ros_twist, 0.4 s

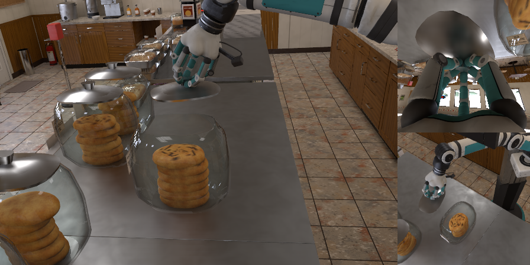R 412 -723 257, 23 -46 -86, 84 -35 41, 18, tips 0 -18 145, 17 -6 146, 10 14 146, -10 13 145, -15 -5 146. Camera 917 0 537, -53 -72 -45, -78 62 -7

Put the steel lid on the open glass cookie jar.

twist: {linear: {x: 0.020, y: 0.041, z: 0.029}, angular: {x: -0.01, y: -0.01, z: -0.14}}
gripper: {position: 0.004}
thumb: {thumb_x: 0.000, thumb_y: 0.000, thumb_z: 0.000}
index: {index_x: 0.000, index_y: 0.000, index_z: 0.000}
middle: {middle_x: 0.000, middle_y: 0.000, middle_z: 0.000}
ring: {ring_x: 0.000, ring_y: 0.000, ring_z: 0.000}
little: {little_x: 0.000, little_y: 0.000, little_z: 0.000}
